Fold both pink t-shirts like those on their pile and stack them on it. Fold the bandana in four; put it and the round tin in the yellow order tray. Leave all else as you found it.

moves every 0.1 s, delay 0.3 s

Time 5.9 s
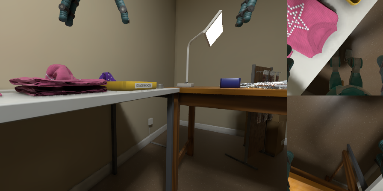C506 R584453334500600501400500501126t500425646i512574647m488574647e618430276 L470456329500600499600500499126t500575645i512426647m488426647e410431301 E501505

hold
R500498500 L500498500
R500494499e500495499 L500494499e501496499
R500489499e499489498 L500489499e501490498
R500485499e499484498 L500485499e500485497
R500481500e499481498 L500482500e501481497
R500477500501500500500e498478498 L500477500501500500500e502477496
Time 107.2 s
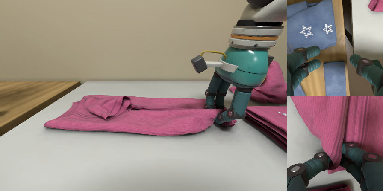C523 R543533311500599517500483599000t500492646i512506648m488506647e615473282 L409479287500600500599500483045t500532645i512469647m488469646e365437229 E500523

R500500501
hold
R500501501
R500501501
hold
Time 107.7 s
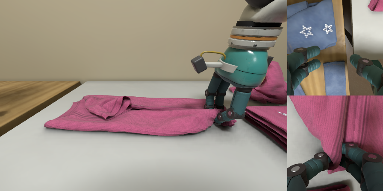C523 R543533311500599517500483599000t500492646i512506648m488506647e615473282 L409479287500600500599500483045t500532645i512469647m488469646e365437229 E500523

hold
R500500500
R500497499
R500494498499500500500
R500490496498500499500
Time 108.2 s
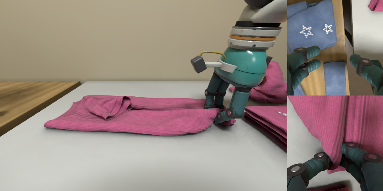C523 R543533312500599517500483599000t500492646i512506648m488506647e615473282 L409479287500600500599500483045t500532645i512469647m488469646e365437229 E500523

R500488494498500499500
R499487493498499500500
R500488492498500500500
R500489490497500500500
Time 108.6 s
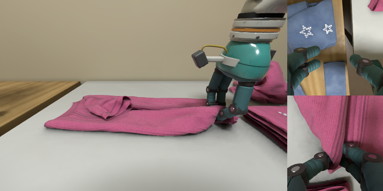C523 R543530310500599515500485599000t500492646i512506648m488506647e615472282 L409479287500600500599500483045t500532645i512469647m488469646e365437229 E500523

R500490489497500500500e502491499
R500491488498500500500
R500493487498500500500
R500495489498500500500
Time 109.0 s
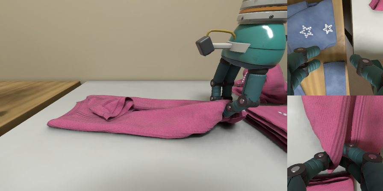C523 R542525306500599512500488599000t500492646i512506648m488506647e615469282 L409479287500600500599500483045t500532645i512469647m488469646e365437229 E500523

R500496492498500500500
hold
hold
hold
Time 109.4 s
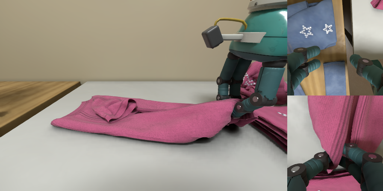C523 R542522301500600509500491600000t500492646i512506648m488506647e616467282 L409479287500600500599500483045t500532645i512469647m488469646e365437229 E500523

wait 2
R499502503
R498503506
R497505509
R496508511
R496510511
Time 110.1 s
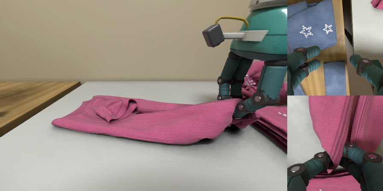C523 R542522301500600508500492600000t500492646i512506648m488506647e615467282 L409479287500600500599500483045t500532645i512469647m488469646e365437229 E500523

R497511509501500500500
R498512507
R499513507
R499511505
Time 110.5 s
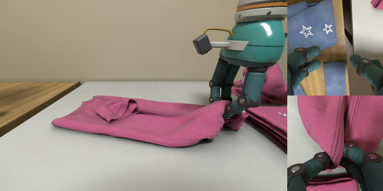C523 R541526305500600508500492600000t500492646i512506648m488506647e613469284 L409479287500600500599500483045t500532645i512469647m488469646e365437229 E500523

R499508503
R500505502m500475486
hold
hold
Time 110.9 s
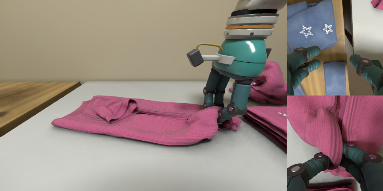C523 R540531308500600509500491600000t500492646i512506648m488506647e612472284 L409479287500600500599500483045t500532645i512469647m488469646e365437229 E500523

hold
Rt500527483i500479488m500479488
R500500499t500507493i500497495m500498495
Rt500483499i500519499m500519499
Rt500474500i500526500m500526500
Rt500471501i500527500m500528501
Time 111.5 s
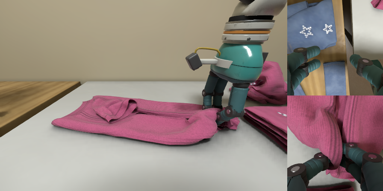C523 R540532309500600509500491600000t500492646i512506648m488506647e612473284 L409479287500600500599500483045t500532645i512469647m488469646e365437229 E500523

Rt500485500i500515500m500515500
hold
Rt500501500i500501500
Rt500501500
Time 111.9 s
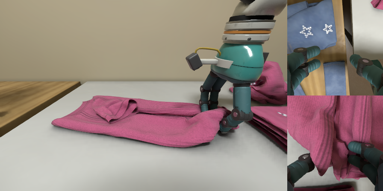C523 R540532308500600509500491600047t500467646i512531647m488531647e612473284 L409479287500600500599500483045t500532645i512469647m488469646e365437229 E500523

R500500499t500505500i500496500m500497500
Rt500508499i500493500m500494500
R500500499i500493499m500493499
Rt500505499
R500500499i500497500m500496500
Rt500501500
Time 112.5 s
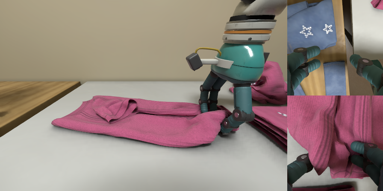C523 R540532308500600509500491600045t500469645i512530646m488531646e612473284 L409479287500600500599500483045t500532645i512469647m488469646e365437229 E500523

R500500499t500500501m500499501
hold
R500500499
hold
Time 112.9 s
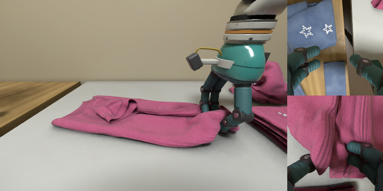C523 R540532308500600509499491600035t500474644i512526646m488526646e612473284 L409479287500600500599500483045t500532645i512469647m488469646e365437229 E500523

R499500499
hold
R500499499
hold
R500500499
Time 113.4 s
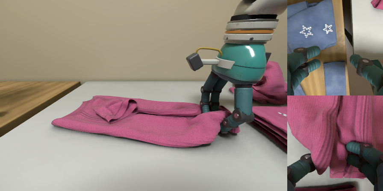C523 R540532307500600509500491600035t500473645i512525646m488526646e612473284 L409479287500600500599500483045t500532645i512469647m488469646e365437229 E500523

hold
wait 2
R500498500
R500491501499498500500
R499481502499496500500
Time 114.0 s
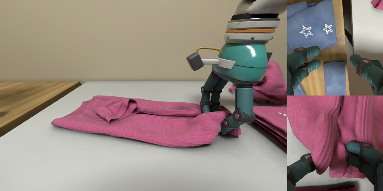C523 R540532307500600509500491600035t500473645i512525646m488526646e612473284 L409479287500600500599500483045t500532645i512469647m488469646e365437229 E500523

R497471503498494500500
R495464504498492500500t500492500i500508500m500507500
R493462508498491500500
R491463512497491499500e487480511
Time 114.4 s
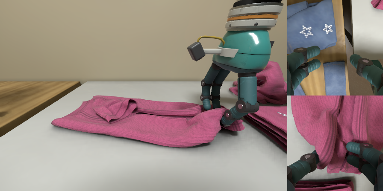C523 R539526307500600508495492600035t500473645i512525646m488526646e612471285 L409479287500600500599500483045t500532645i512469647m488469646e365437229 E500523

R488465518497490499500m500503500
R485466523498490500500
R483469528498491500500
R482473530498492500500e471481516
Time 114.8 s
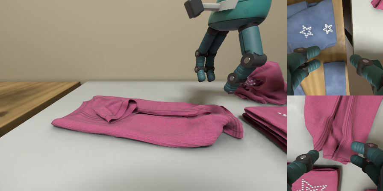C523 R536510311500600504482496598049t500466645i512532646m488532646e608463288 L409479287500600500599500483045t500532645i512469647m488469646e365437229 E500523

R484480525498493500500e475479512
R488486519499495500500e482487508
R494492511e490494504
hold
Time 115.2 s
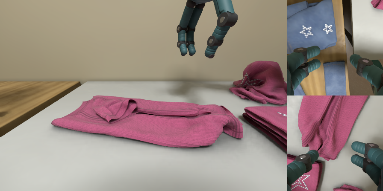C523 R529497323500600500469500595050t500466645i512533646m488533646e598456295 L409479287500600500599500483045t500532645i512469647m488469646e365437229 E500523

R500500500
hold
B500500501
B500500510
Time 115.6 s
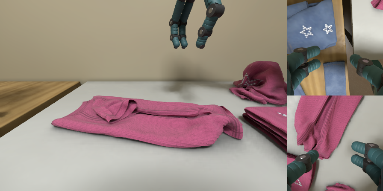C523 R526494327500600500466500594050t500466645i512533646m488533646e593452297 L409479287500600500599500483045t500532645i512469647m488469646e365437228 E500523

B500500527
B500500545
B500500557
B500500562
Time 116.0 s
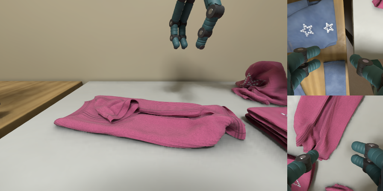C523 R526494327499600500466500594050t500466645i512533646m488533646e593452296 L409479287500600500599500483045t500532645i512469647m488469646e365437230 E500523

B500500559
B500500550
B500500536
B500500517
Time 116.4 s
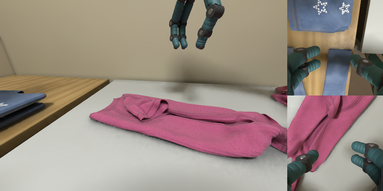C523 R526494327500600500466500594050t500466645i512533646m488533646e595452295 L409479287500600500599500483045t500532645i512469647m488469646e366437232 E500523

hold
hold
hold
hold
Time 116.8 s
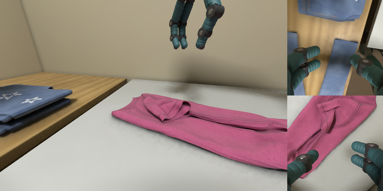C523 R526494327500600500466500594050t500466645i512533646m488533646e593452297 L409479287500600500599500483045t500532645i512469647m488469646e365437228 E500523

R499501500t500502500i500498500m500498500 L502501500500498500500t500498500i500502500m500502500
R499501501500499500500t500504500i500496500m500495500 L504502500500496500500t500497500
R498502502500498500500t500504500i500496500 L506502501500494500500t500490498i500508499m500508499
R497502502500498500500i500498500m500498500 L507503501500493500500t500496499i500503499m500503499
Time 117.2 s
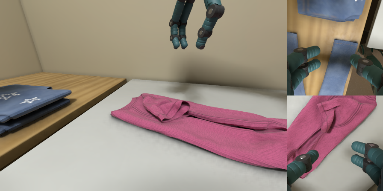C523 R526494327500600500466500594050t500466645i512533646m488533646e593452297 L409479287500600500599500483045t500531645i512469647m488469646e365437228 E500523

R496503502500498500500t500512497i500491498m500491498 L508504501500492500500t500501500i500501500m500500501
R496503502500497500500t500504500i500497500m500497500 L508504501500490500500i500498501m500497501
R497503503500497501500t500511497i500491498m500491498 L510504502500489500500
R496504503500497501500t500495501i500503501m500504501 L511504502500488499500
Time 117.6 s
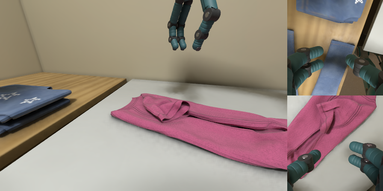C523 R525495327500600500464500593042t500470645i512530646m488529646e592453297 L412481287500600500600500493033t500525644i512474646m488474646e365437230 E500523

R495504503499497500500t500495501 L512505502500487499500
R495504503499496500500t500493502 L514506502500486500500
R494505504500496501500 L515507503500484500500
R494506504500496501500 L515507503500483500500
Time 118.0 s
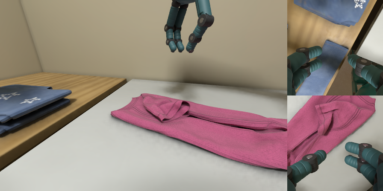C523 R523497328499600499460500592031t500476644i512524646m488524646e590454298 L416482288500600500599500510039t500529645i512472647m488472647e366437234 E500523

R494505504500495500500 L516507504500483500500
R493505504500495500500 L517508504500482499500
R493506504500495501500 L517508504500481499500
R494506504500495501500 L517508504500481500500
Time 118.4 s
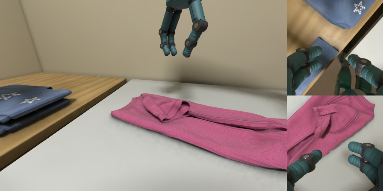C523 R521499330498600498454501589040t500471645i512528646m488528646e588455299 L422485289500600500594500534039t500529645i512472647m488472647e367437240 E500523

R494506504500495500500 L518508505500481500500
R493506505499495500500 L517509505500481500500
R493506505499495501500 L517509505500481499500e507499516
R493506504500495501500 L517509505500481499500
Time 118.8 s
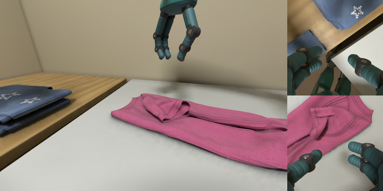C523 R518501332498600498447501585040t500471645i512528646m488528646e585457300 L430489291500600500581500559039t500529645i512472647m488472647e369438248 E500523

R494506504500495500500 L517508505501481500500
R493506505500495500500 L517509505500481500500
R493506504500495501500 L516509505500481500500
R493506504500495501500 L516509506500481499500
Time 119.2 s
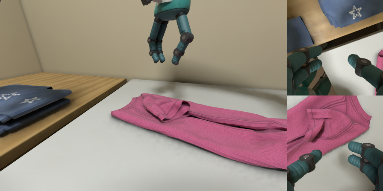C523 R515504334498600497441501581040t500471645i512528646m488528646e582458301 L437493293500600500561500580039t500529645i512472647m488472647e372438256 E500523

R493505504500495501500 L517509506500481497500
R493505504500495500500 L516510506500482496500
R494506505500496500500 L516510506500482495500
R493506505500495501500 L516509506499481495500
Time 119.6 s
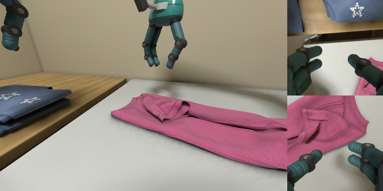C523 R512506336497600496435501576040t500471645i512528646m488528646e578460302 L444497295501600500536500593039t500529645i512472647m488472647e376440264 E500523

R493506504500495501500 L516509507499482495500
R493506504500495500500 L516510507500482495500
R493506504500495500500 L516510507500482495500
R493505505500495501500 L515510507500482495500e505502507
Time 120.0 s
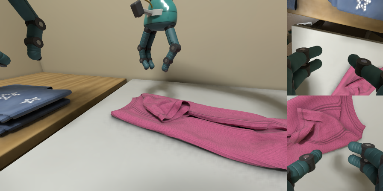C523 R509509338497600496429501571040t500471645i512528646m488528646e575461303 L452501298507600500508499600039t500529645i512472647m488472647e379442269 E500523

R493505505499495501500 L515510508500482494500e505502506
R493506504499495500500 L516510508500482494500
R494506504500495500500 L516511508499482495500
R493505505500495501500 L516510508500482495500
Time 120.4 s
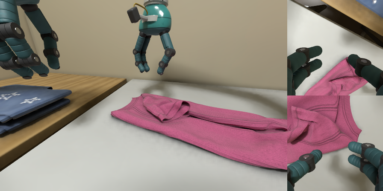C523 R506511340497600495424501565040t500471645i512528646m488528646e571463303 L459505301514599503481500598039t500529645i512472647m488472647e381444273 E500523

R494506505500495501500 L516510508500482495500
R493506504500495500500 L515511508500482495500
R493506504500496500500 L515510508500482495500
R493505504500496501500 L514510508499483495500
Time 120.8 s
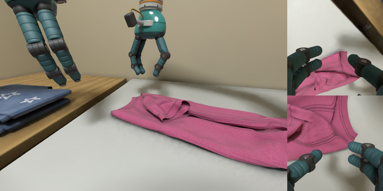C523 R503514342496600494419501559040t500471645i512528646m488528646e567464304 L466509305520598507455503589039t500529645i512472647m488472647e384446276 E500523

R494505503500496501500 L513509507499485495500
R495505503500496501500 L512509507500486496500
R495504503500496500500 L511508506500487496500e507502506
R496504503500497500500 L511507506500487496500
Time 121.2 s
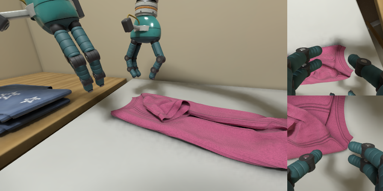C523 R500516343496600493416500554040t500471645i512528646m488528646e563465304 L472514309524596511434508574039t500529645i512472647m488472647e387449280 E500523

R496503503500497500500 L509506506500489497500
R497505502499497500500 L508507505500491498500
R496502502 L507505504500492498500
R497502502500498500500 L506505504500492498500
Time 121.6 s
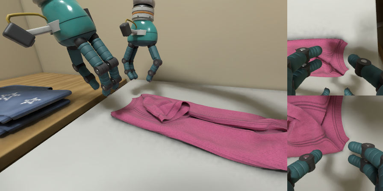C523 R498519345496600493413500549040t500471645i512528646m488528646e560466304 L477518312527595516421512560039t500529645i512472647m488472647e390451283 E500523

R498501502 L505504503500494498500
R499502501500499501500 L504503502500495498500
R499501501 L502501502
L501500501
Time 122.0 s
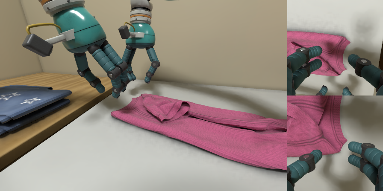C523 R497520345497600492411501546040t500471645i512528646m488528646e557466304 L480520314527594519414514550039t500529645i512472647m488472647e392454286 E500523

hold
hold
R500502501t500502500i500499500m500499500 L500502501500499500500t500499500i500502499m500502499
R500504502501502499500t500508498i500494499m500494499 L499503502t500494499i500506499m500506499
R499506503501504499500t500503500i500498500m500498500 L499505503499498500500t500498500i500503500m500502500
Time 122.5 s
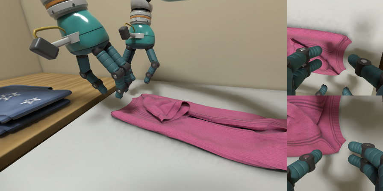C523 R496520346496600492411500546040t500471645i512528646m488528646e557467304 L481521314528594520413516547039t500529645i512472647m488472647e393455286 E500523

R499507503500505500500t500509498i500493499m500493499 L498507504499498500500t500493498i500506499m500506499
R499509504500505500500t500497501i500501501m500501501 L499508504499498500500t500502501i500498501m500499501
R499509504500505500500 L499508504498497500500i500498500
R499510503500506500500 L499509504498497500500
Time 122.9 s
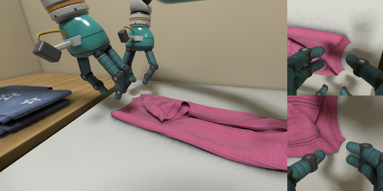C523 R496522347496600493413500549032t500476645i512525646m488525646e556467304 L480522315527594520412516545033t500525645i512476646m488475646e393455286 E500523

R499510502501506500500i500502500m500502500 L499509503499497500500
R500510501501506500500 L500509502499497500500i500499500m500499500
R500509500501506499500 L501509502499497500500
R500509500500506499500 L501510502499497500500
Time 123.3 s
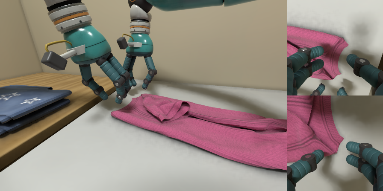C523 R496526348496600493417500556034t500474645i512525647m488525647e555469304 L480526317527595519410517541035t500527646i512475646m488475647e394458287 E500523

R500509500500506500500 L500510501498497500500
R500509500500506500500e502501500 L500509501498497500500
R500508500501505500500 L500508501499497500500
R500505500501504500500 L500506501
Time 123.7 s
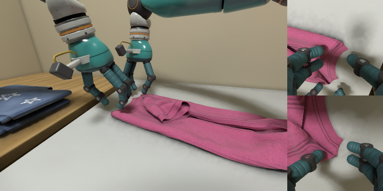C523 R496530348496600494423501563036t500473645i512526647m488526647e555472304 L480530318526595519408518536036t500527646i512474646m488474647e395460288 E500523

R500504500500503500500 L500504500500499500500e502498501
L500502500
R500501500
hold
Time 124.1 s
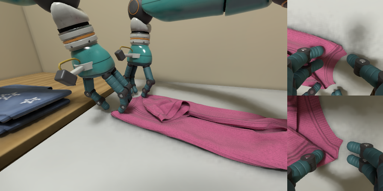C523 R496533348496600496427500569036t500473645i512526647m488526647e556472304 L480533318525595518407518533036t500527646i512474646m488474647e395462289 E500523

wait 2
R500501500 L501501500
R500503500 L501502500
R500504500 L501503501
R500503500 L501503501
R500503499 L501503500
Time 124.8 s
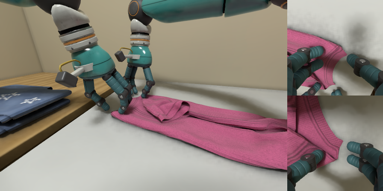C523 R496533348496600495428500569036t500473645i512526647m488526647e556473304 L480534318525595518407518533036t500527646i512474646m488474647e396462289 E500523

R500504499 L500503500
R500503500 L500503501
Rt500498501 L501503501
hold
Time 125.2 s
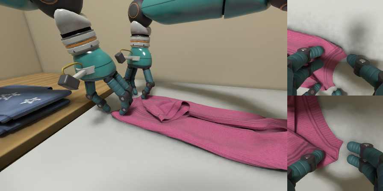C523 R496534348496600495428500569035t500474645i512526647m488526647e555473304 L481535318525595518407518533036t500527646i512474646m488474647e396462289 E500523

R500503500
Rt500498501
Lt500501500
hold
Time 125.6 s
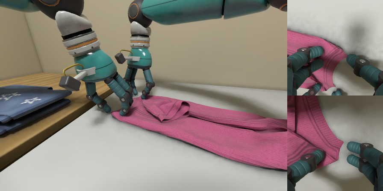C523 R496535348496600495428500569035t500474645i512526647m488526647e555473304 L481535319525595518407518533035t500526645i512474646m488474647e397463289 E500523

R500504500t500497501
Rt500503501i500496500m500496500 Lt500497500i500504500m500505499
R501503499t500504500i500495500m500495500 L501503500m500506499
Rt500504500m500495500 L502503500t500496501i500505501m500506500
R501504499t500505500i500495500m500495500 Lt500497501i500505500m500505500
R502503499i500495500m500495500 L502503499t500496501i500505500m500504500
R502503499t500504500i500495500m500495500 L502503499t500496500i500506499m500505500
